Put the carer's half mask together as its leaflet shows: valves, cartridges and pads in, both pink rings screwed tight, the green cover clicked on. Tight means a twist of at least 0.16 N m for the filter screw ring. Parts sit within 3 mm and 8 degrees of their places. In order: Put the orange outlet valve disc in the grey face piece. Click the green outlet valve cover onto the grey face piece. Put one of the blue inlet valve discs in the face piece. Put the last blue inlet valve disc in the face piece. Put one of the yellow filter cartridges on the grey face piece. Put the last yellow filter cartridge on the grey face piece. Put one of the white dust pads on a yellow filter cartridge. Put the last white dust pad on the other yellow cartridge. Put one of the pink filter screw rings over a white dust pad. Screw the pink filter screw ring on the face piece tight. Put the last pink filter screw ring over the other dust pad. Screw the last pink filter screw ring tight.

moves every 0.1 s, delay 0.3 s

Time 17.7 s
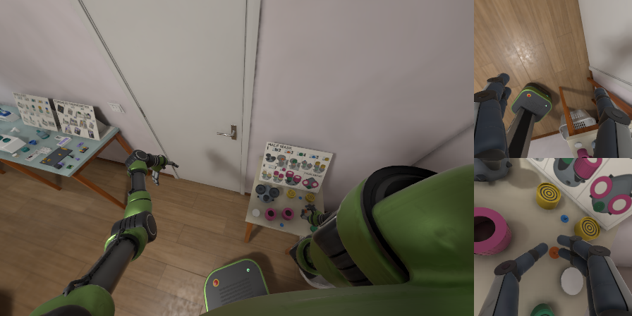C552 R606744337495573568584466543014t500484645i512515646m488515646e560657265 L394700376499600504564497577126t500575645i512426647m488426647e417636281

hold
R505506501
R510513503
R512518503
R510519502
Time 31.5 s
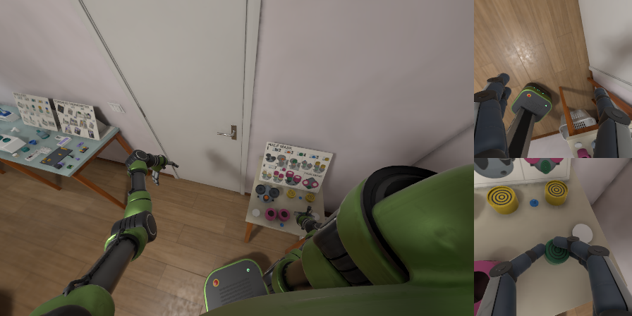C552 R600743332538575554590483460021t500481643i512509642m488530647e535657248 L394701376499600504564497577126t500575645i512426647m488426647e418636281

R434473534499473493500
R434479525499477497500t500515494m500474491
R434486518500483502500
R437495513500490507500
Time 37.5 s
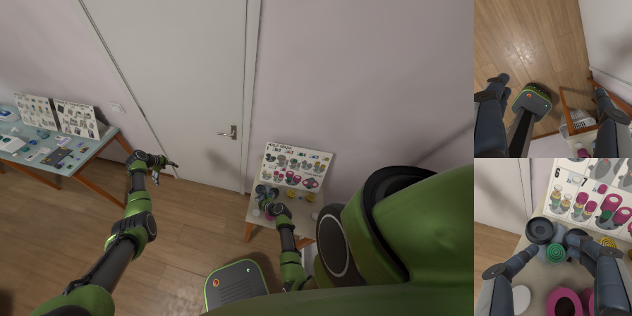C552 R544730356514563577597474503043t500469645i512529646m488530647e545656235 L394700376499600504564497577126t500575645i512426647m488426647e418636281

R500499499500495495500t500503501i500497501m500496500
R500499499501490490500t500511501i500489501m500488500
R499500499502482482500t500511500i500489500m500488500
R499503497502475476500t500509500m500492500
R500504496502470472500t500508497i500494498m500494498
R501505495502468470500t500503500i500497500m500496500
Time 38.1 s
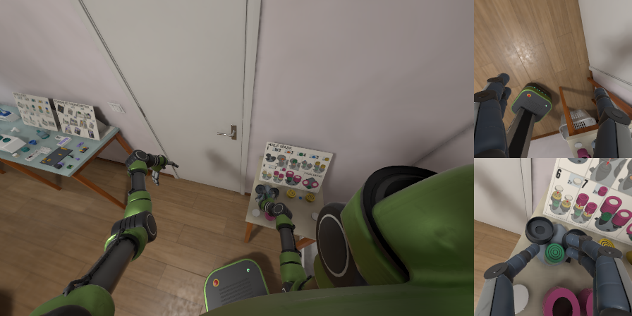C552 R544729356513562578595469509031t500475646i512524647m488524647e545656235 L394701376499600504564497577126t500575645i512426647m488426647e418636281

R502505494501467470500t500506498i500495499m500495499
R502505492501467470500t500514494i500489496m500489496
R503504491499467471500t500501500i500499500m500499500
R504504489498466472500t500506498i500495498m500494498
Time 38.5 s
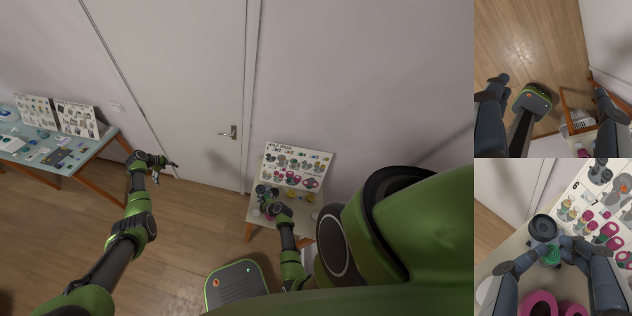C552 R544730355507557582578446531016t500483644i512517646m488516646e545656235 L394700376499600504564497577126t500575645i512426647m488426647e418636281

R506503488497466472500t500492504i500504503m500505503
R507503486496465473500m500504502
R509504484494465473500i500504502
R511504481492465474500
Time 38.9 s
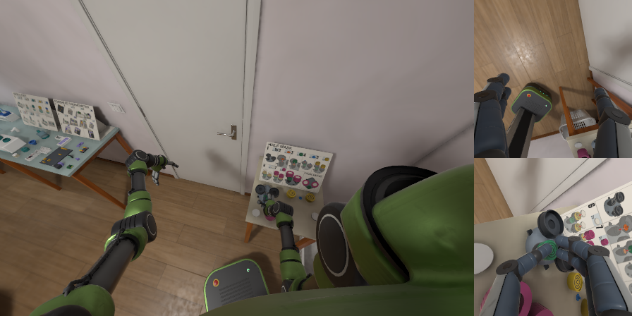C552 R544732353495557582542427553005t500490643i512512645m488511645e545656236 L394700376499600504564497577126t500575645i512426647m488426647e418636281

R513505478490465475500
R515505475487465476500
R517505472485465477500
R520505468483465478500
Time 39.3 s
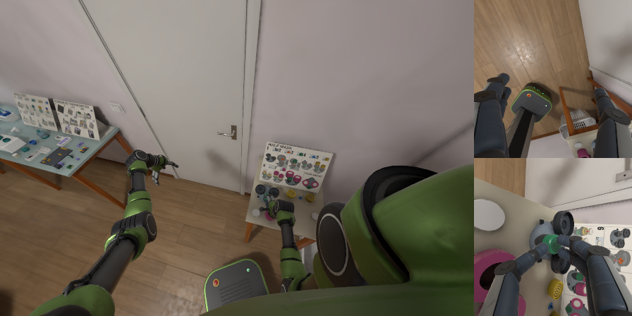C552 R546733348482564575497424565013t500484645i512515647m488514647e545656237 L394701376499600504564497577126t500575645i512426647m488426647e418636281

R523505464480466479500
R525505460477467480500
R527506457475468482500
R529506455473469484500
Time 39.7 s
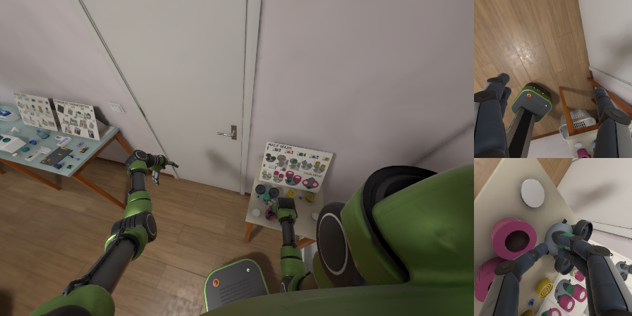C552 R550735340475579556454440565014t500484645i512515647m488515647e545656238 L394701376499600504564497577126t500575645i512426647m488426647e418636281

R530509454470470487500
R529511456470472489500
R523514465475478492500
R515514476483485495500
